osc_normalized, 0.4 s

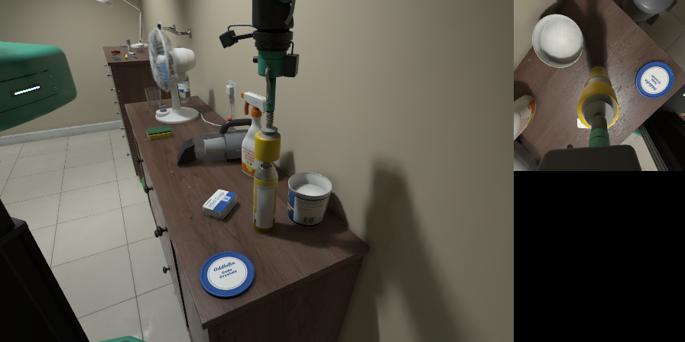R 390 389 255, 1 0 -100, 1 -100 0, 0. Camera 525 -135 497, -25 82 -52, 95 30 2

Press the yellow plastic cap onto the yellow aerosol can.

[0.002, 0.004, -0.008, 0.000, 0.000, 0.000, 1.00]
